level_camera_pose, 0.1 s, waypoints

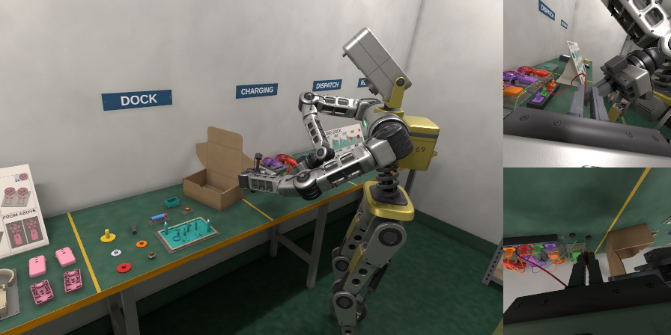R 204 571 1248, -59 69 41, -58 -1 -81, 7. L 163 529 1223, 76 0 65, 65 0 -76, 12. Base. Camera 1507, 2 40 92, 100 -5 0
R551643562441569541442499419007 L541632556576500565565500424012 B500500500

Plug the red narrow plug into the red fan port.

R551643562441569542441499419000 L535632550576500565565500424012
